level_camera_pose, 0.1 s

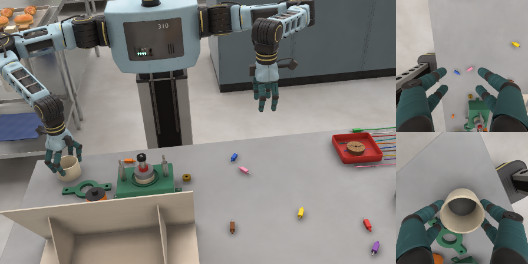R -488 838 1059, 0 100 0, 46 0 89, 61, tips 19 -38 131, 19 39 131, -19 39 132, -19 -38 131. L 164 649 1080, 0 100 0, 8 0 -100, 54, tips 19 35 131, 19 -35 131, -19 -35 131, -19 34 131. Base. Camera 885, -3 57 82, 100 6 0
R378710515500600500546500589061t500500500i500500500m500500500r500500500 L541662520500600500508500400054t500500500i500500500m500500500r500500500 B500500500

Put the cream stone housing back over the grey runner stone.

R379702514499600500545501589046t500515498i500475495m500477496r500524496 Lt500499500
